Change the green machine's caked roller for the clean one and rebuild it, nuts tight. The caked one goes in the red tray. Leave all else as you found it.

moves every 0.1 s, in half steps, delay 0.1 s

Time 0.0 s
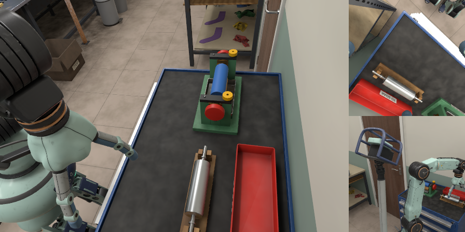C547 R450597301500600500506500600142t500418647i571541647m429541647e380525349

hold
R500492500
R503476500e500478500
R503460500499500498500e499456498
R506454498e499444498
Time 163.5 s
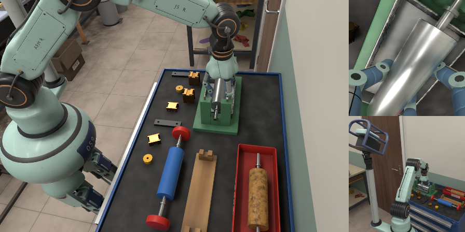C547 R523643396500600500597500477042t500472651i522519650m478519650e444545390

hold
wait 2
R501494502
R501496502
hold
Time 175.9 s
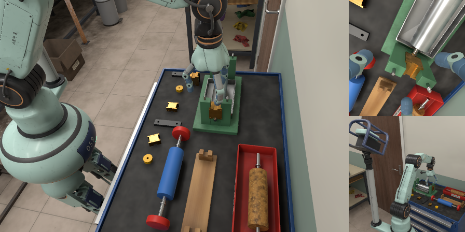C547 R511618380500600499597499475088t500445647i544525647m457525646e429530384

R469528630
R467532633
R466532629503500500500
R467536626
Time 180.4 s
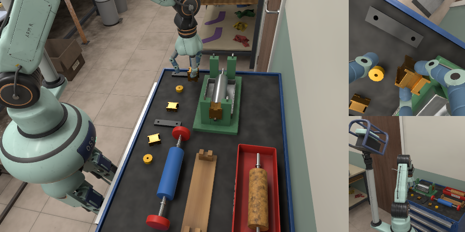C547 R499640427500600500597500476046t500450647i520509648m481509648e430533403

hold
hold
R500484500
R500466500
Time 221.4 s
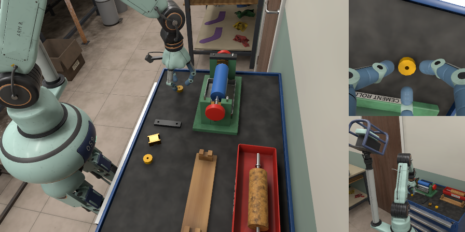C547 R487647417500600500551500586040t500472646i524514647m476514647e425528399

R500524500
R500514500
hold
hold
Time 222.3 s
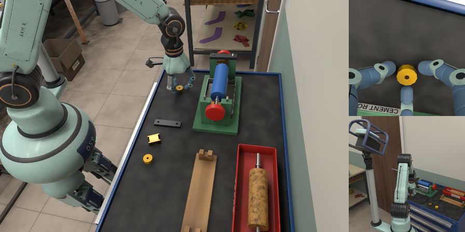C547 R487651417500600500551500586032t500476646i520512647m479512647e427529399

Rt500505500i495497500m504497500
Rt500505500i495497500m504497500
Rt500500499i499499500m502499500
Rt500504498i494496497m506497497
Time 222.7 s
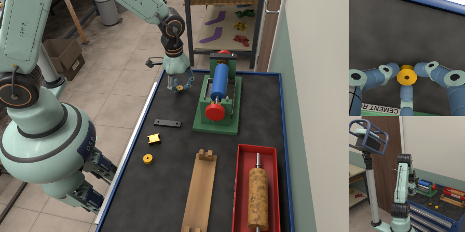C547 R487651417500600500551500586025t500480647i517510647m481510647e427529399

R500502500t500508496i489493494m511494494
Rt500512495i485491491m514492492
R500498500i486492492m513493493
R500490500
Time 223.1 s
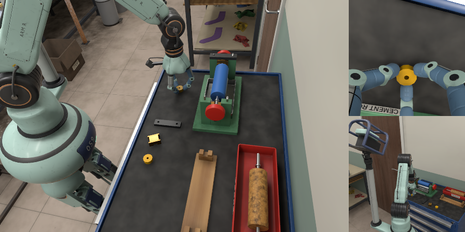C547 R487651417500600500551500586022t500481646i516509647m483509646e427530399

R500480500
R500474500
R500476500
R500486500
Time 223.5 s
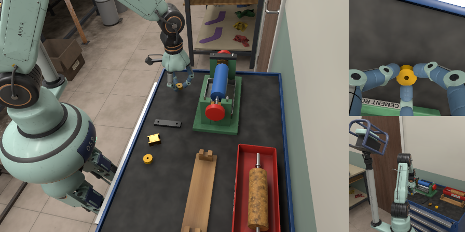C547 R487647417500600500551500586022t500481646i516509646m483509646e425528399

hold
hold
hold
R500486500
R503468500500498500500
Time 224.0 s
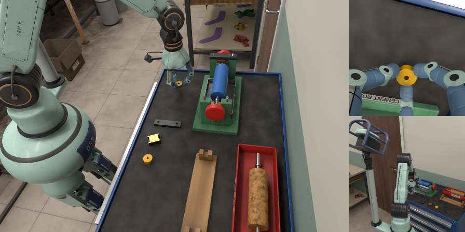C547 R487645417500600500551500586022t500481646i516509646m483509646e423527398

R510442500500488500500
R523422501500472500500
R547414504500442500500
R568424503500416500500
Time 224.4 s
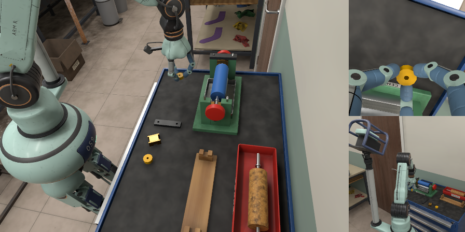C547 R491631417500600500536500593022t500481646i516509646m483509646e420525397

R581446504500402500500
R587462505500394500500
R587472505500392500500
R586474503499392498500
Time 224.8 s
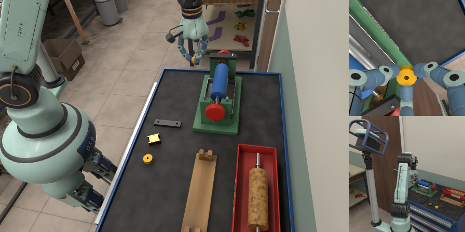C547 R508620418500600500463500593022t500481646i516509646m483509646e431532399

R584476505499394498500
R584476505500394500500
R577478505502404499500
R567482504500418497500
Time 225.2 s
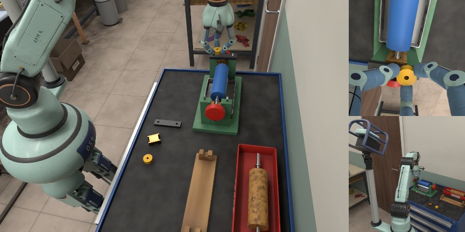C547 R525615419499600500412499547022t500481646i516509646m483509646e441543400

R546488502500442497500
R527496500500464500500
R513498501500484500500
hold
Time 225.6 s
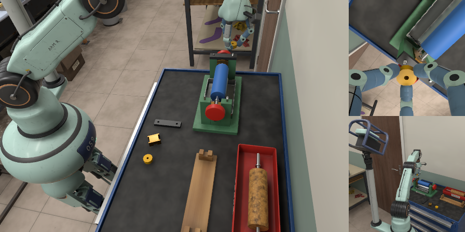C547 R536612420499600500400499501022t500481646i516509646m483509646e452558402

Ri488492493
hold
R500502500
R499510498499500498500
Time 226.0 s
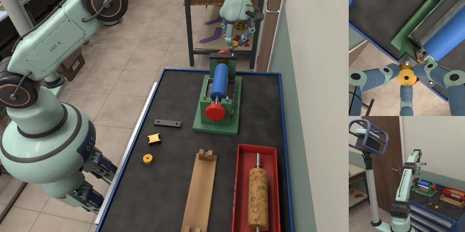C547 R536612420500600500400500501022t500481646i516509646m483509646e452558402

R497518500
R497520500
R500520500
R500514500
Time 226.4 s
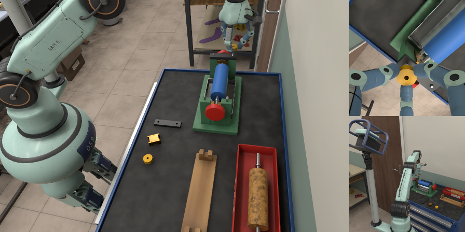C547 R535615420500600500400500501022t500481646i516509646m483509646e451556402

R500510500
R500506500
R500506500
R500506500
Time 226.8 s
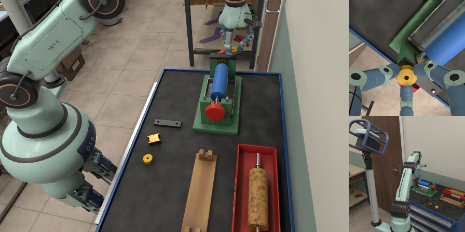C547 R535617420500600500400500501022t500481646i516509646m483509646e451556402

R500504500
R500502500
hold
hold
R500502500502550499500
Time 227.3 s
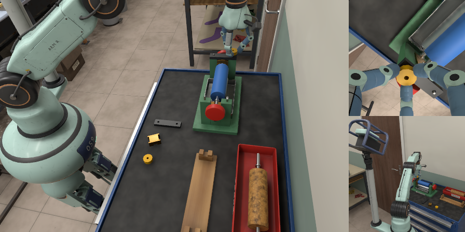C547 R535618420500600500400500501022t500481646i516509646m483509646e451556402

R500502500502600499500
R500502500500616500500
R500504500500618500500
R500502500500620500500m511492494
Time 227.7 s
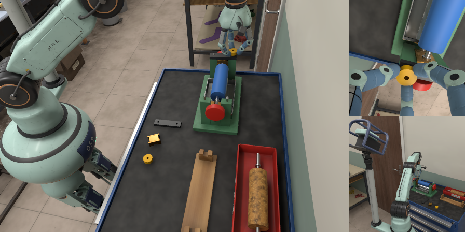C547 R535619420501600500417501556022t500481646i516509646m483510646e450555402

R500502500501620502500
R502504499501618502500
R502502499500620500500
R502502499500618500500
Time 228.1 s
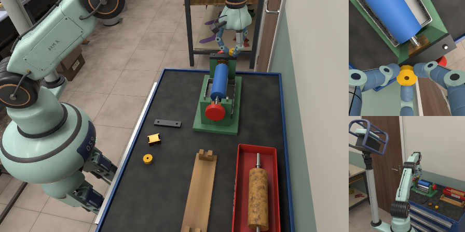C547 R535619420500600500504500600022t500481646i517509646m483510646e451556402

R500504500502618499500
R500502497502620499500
R500502497500620500500
R502502499500618500500
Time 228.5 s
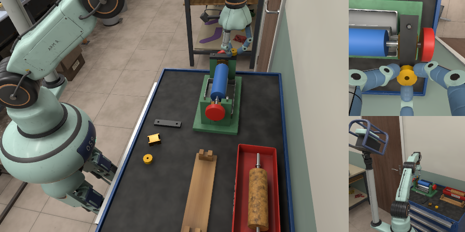C547 R535619420501600500581500559022t500481646i517509646m483510646e451556402

R500502500502618499500
R500502497502618499500i486493493m511491494
R500502497501618502500
R502502499501620502500
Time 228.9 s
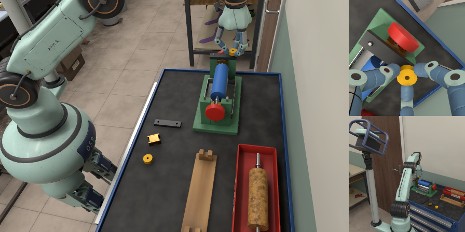C547 R535619420501600500597499474022t500481646i517509646m484510646e451556402

R500502497500618500500
R499502498500620500500
R499502498500620500500
R499502498500618500500
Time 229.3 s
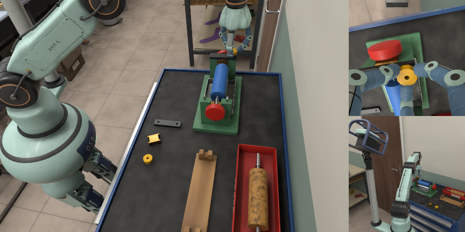C547 R535619420500600500550500413022t500481646i517509646m483509646e451556402

R499502498500620500500
R499502498500618500500
R499502498500620500500
R499502498500620500500
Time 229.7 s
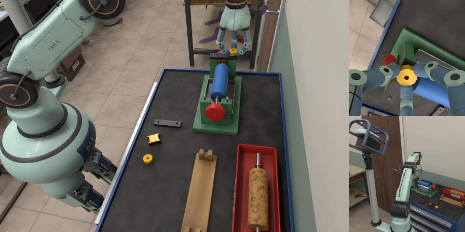C547 R536619420500600500464500407022t500481646i517509646m483509646e451556402

R500502500500610500500
R500502500500568500500
hold
hold
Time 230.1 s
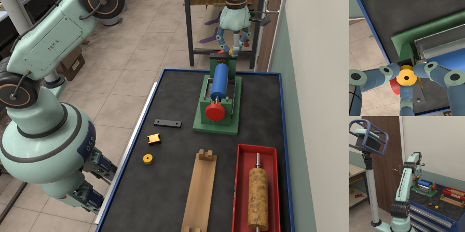C547 R535619420501600500409501458022t500481646i516509646m483509646e451556402

R500502500500500500500
hold
hold
Rt500508496i490495496m509495496
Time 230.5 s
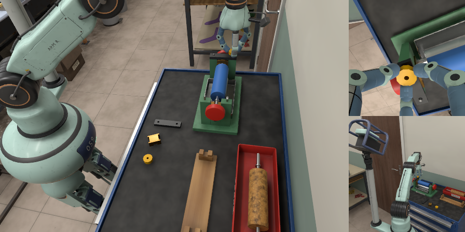C547 R535619420501600500409501458022t500481646i516509646m483509646e450555402

R500502500498488501500t500503499i497498499m503498499
R500502500498446501500t500499500i501500500m499500500
R500502500500404500500t500497500i503501500m498502500
R500502500500382500500t500496500i503501500m498502500
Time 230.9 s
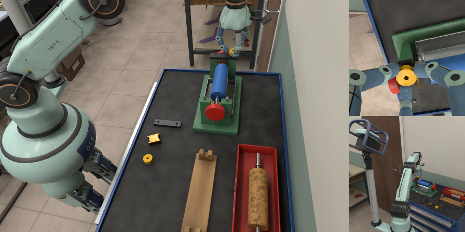C547 R536619420500600500423500436025t500479646i517510646m481509646e451556402

R500498500500382500500m498502500
R500498500500380500500t500499500m499501500
R500500500500380500500t500499500i502501500m499501500
R500500500500380500500i502502500m499501500
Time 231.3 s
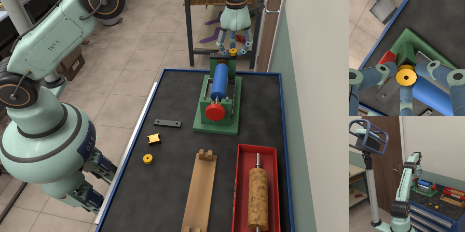C547 R535619420500600500514500401030t500476646i519511646m479511646e451556402

R500500500500382500500
R500500500499382498500m499501500
R500500500499380498500
R500500500498382501500t500499500i501500500
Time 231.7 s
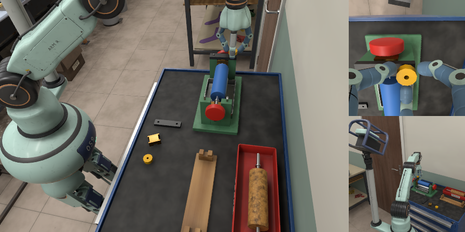C547 R536619420501600500580499440033t500476646i521512646m478512646e451556402

R500500500498384501500
R500500500500382500500
R500500500500380500500
R500500500498380501500
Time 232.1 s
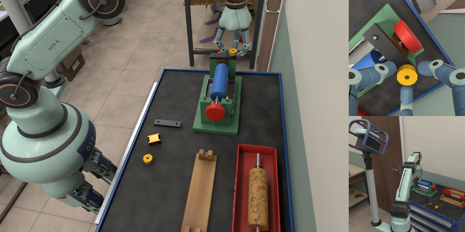C547 R536619420501600500597499525034t500475646i522512646m478512646e451556402

R500500500498382501500
R500500500500382500500
R500500500500382500500
R500500500500382500500
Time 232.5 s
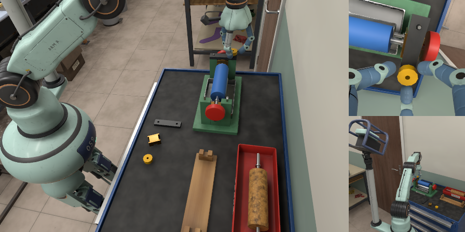C547 R536619420500600500530500595034t500475646i522512646m478512646e451556402

R498500501500382500500
R500500500499382498500
R500500500499382498500
R500500500498382501500
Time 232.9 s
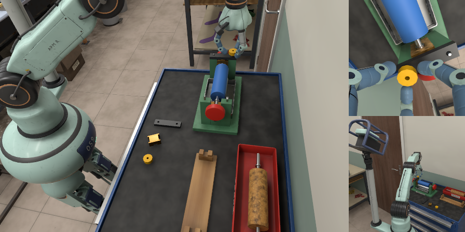C547 R536619420501600500454500589034t500475646i522512646m478512646e450555402

R500500500498382501500
R500500500500382500500
R500500500500390500500
R500500500499430498500
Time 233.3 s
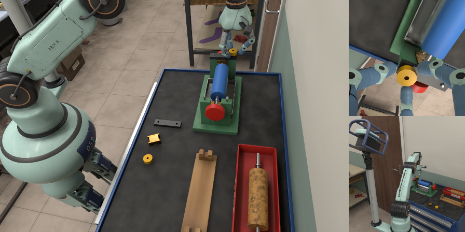C547 R535619420500600500401500511034t500475646i522512646m478512646e451556402

hold
hold
hold
Rt500504500i496498500m504498500
R500500500501502502500
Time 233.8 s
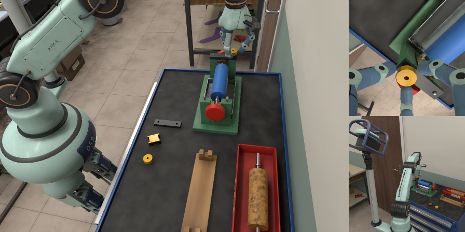C547 R536619420501600500400501501033t500475646i521512646m479512646e450555402

Rt500504500
R500500500500502500500t500504500i496498500m504498500
R500500500500504500500t500504500i496498500m501500500
R500500500500512500500t500499500i496498500m499500500
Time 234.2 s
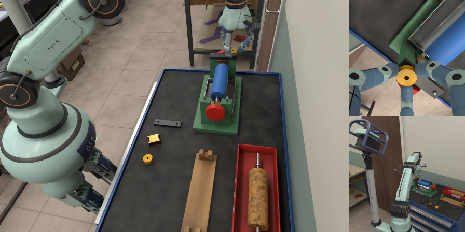C547 R535619420500600500400500503025t500479647i518510647m482511647e451556402

R500502500500552500500t500502499i497498498m504498498
R500502500500594500500t500506497i492496496m509494496
R500500500500612500500t500509497i490495495m511493495
R500500500500618500500t500509497i489495495m511492495
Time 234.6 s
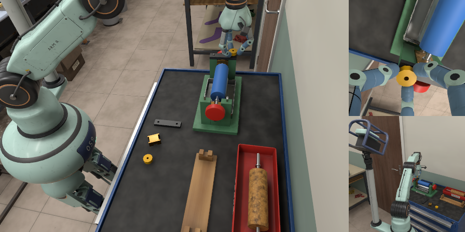C547 R535619420500600500413500549023t500480646i517508646m483511646e451556402

R500500500500618500500t500509496i487494493m512492494
R500500500500618500500m512491494
R500500500500618500500
R502500499502618499500
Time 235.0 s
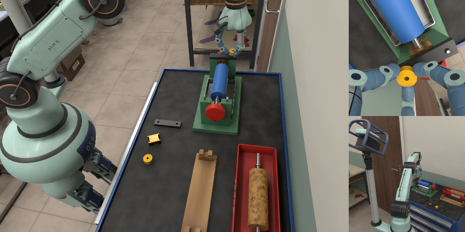C547 R535619420500600499484501599022t500481646i517508646m484511646e451556402

R502500499502618499500
R502498499500618500500
R502500499500616500500
R500500497502616499500
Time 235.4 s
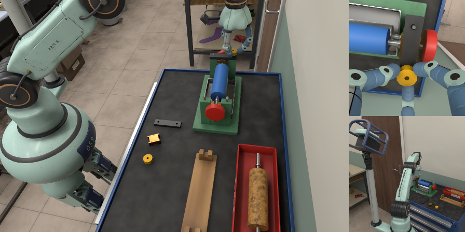C547 R536619420501600499575500567022t500481646i517508646m484511646e451556402

R499498498502618499500
R500500497501618502500t500509496i486496494m510490494
R500500497501620502500
R499500498500618500500
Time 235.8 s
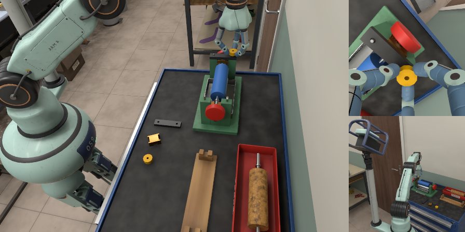C547 R536619420500600500599500484022t500481646i517508646m484511646e451556402

R499500498500618500500
R499500498502618499500
R499500498502618499500
R499498498500618500500
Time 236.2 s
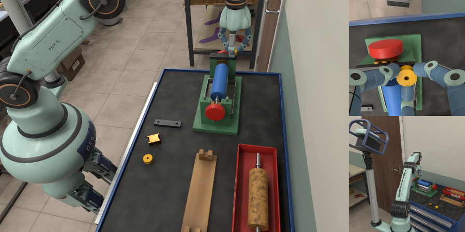C547 R536619420501600500549500413022t500481646i517508646m484510646e451556402

R499500498500616500500
R499500498500618500500
R499498498500620500500
R499500498500618500500
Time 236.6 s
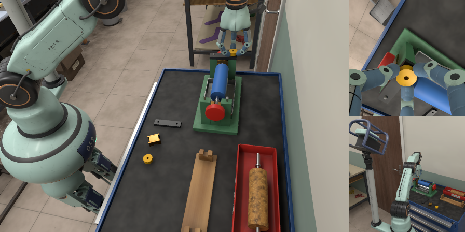C547 R536619420500600500463500407022t500481646i516508646m484510646e451556402

R500500500500618500500
R500498500502608499500
R500500500502568499500
hold
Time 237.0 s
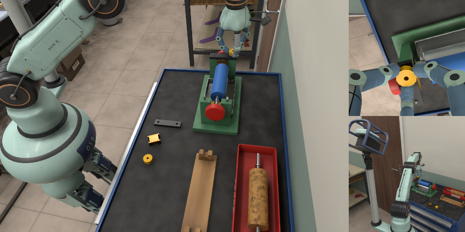C547 R536619420501600500410501456022t500481646i516508646m483510646e450555402

hold
hold
Rt500505498i494498497m506495497
R500498500500490500500t500499500i500499500m501500500
R500498500498448501500t500498500i502501500m498501500
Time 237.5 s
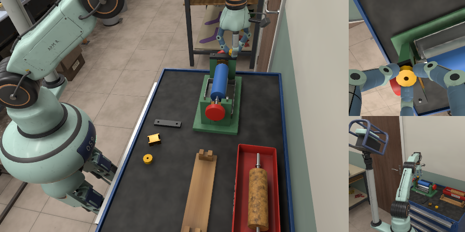C547 R536619420501600500410501457023t500480646i516509646m483510646e450555402

R500500500498406501500t500496500i503502500m497502500
R500500500500386500500
R500500500500382500500
R500500500500380500500i502502500m499501500
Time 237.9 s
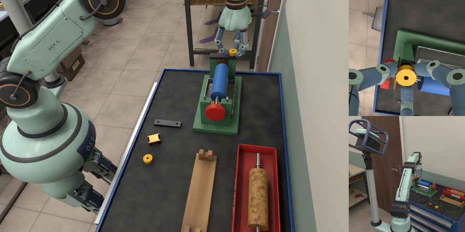C547 R536619420500600500469500405030t500476646i519510646m480512646e451556402

R500502500500380500500t500499500
R500500500500380500500i502502500m499500500
R500500500500380500500m499500500
R500500500500382500500
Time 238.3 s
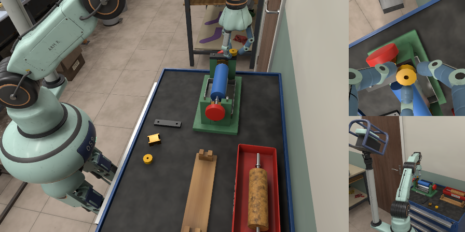C547 R536619420500600500546500411033t500475646i521512646m479512646e451556402

R500500500500382500500
R500500500500382500500
R500500500499382498500
R500500500499380498500
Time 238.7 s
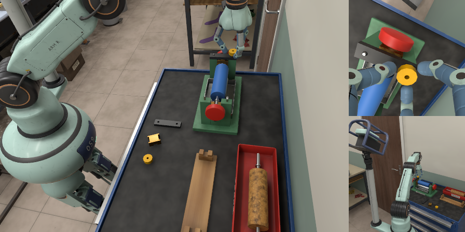C547 R536619420500600500598500480034t500475646i522512646m479512646e451556402

R498500501498382501500
R500500500498382501500
R500500500500382500500
R500500500500384500500
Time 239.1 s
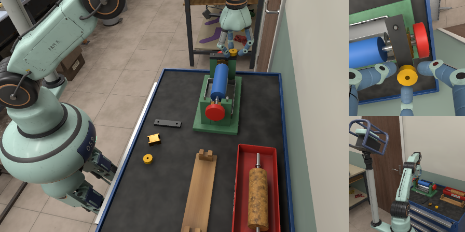C547 R536619420500600500568500573034t500475646i522513646m479512646e451556402

R500500500498384501500
R500500500497382500500
R500500500500382500500
R500500500500382500500
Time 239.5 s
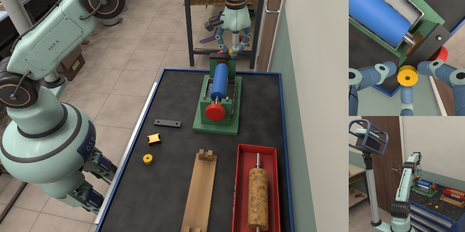C547 R535619420500600500486500599034t500475646i522513646m479512646e451556402

R500500500500382500500
R500500500500380500500
R500500500500390500500
R500500500499432498500
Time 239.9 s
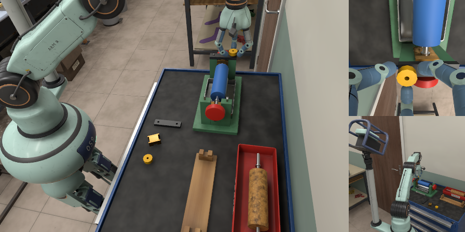C547 R535619420500600500421500561034t500475646i522513646m479512646e451556402

R500500500499476498500
hold
hold
Rt500504500i497498500m504498500
R500500500500502500500
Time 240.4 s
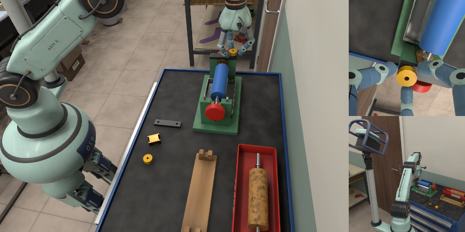C547 R536619420501600500410501544034t500475646i522513646m479512646e450555402

R500500500500504500500m504498500
Rt500504500i497498500m504498500
R500500500500502500500t500504501i497498501m499500500
R500500500500512500500t500501501i497498501m499500500
